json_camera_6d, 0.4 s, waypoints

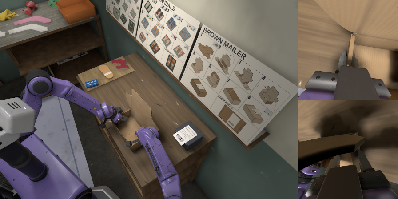R -48 212 1116, -22 21 95, 51 86 -7, 56. L -154 109 1245, 44 25 86, 58 65 -48, 14. Base. Camera 1884, -1 -62 -78
{"right": {"position": [-0.048, 0.212, 1.116], "rotation": [0.830, -0.473, 0.296, 0.512, 0.856, -0.069], "gripper": 0.056}, "left": {"position": [-0.154, 0.109, 1.245], "rotation": [0.684, -0.715, -0.145, 0.582, 0.654, -0.483], "gripper": 0.014}, "base": [0.000, 0.000, 0.000]}

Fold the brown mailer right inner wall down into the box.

{"right": {"position": [-0.040, 0.222, 1.127], "rotation": [0.819, -0.568, 0.076, 0.563, 0.771, -0.299], "gripper": 0.041}, "left": {"position": [-0.152, 0.112, 1.249], "rotation": [0.686, -0.711, -0.155, 0.583, 0.664, -0.467], "gripper": 0.009}, "base": [0.000, 0.000, 0.000]}
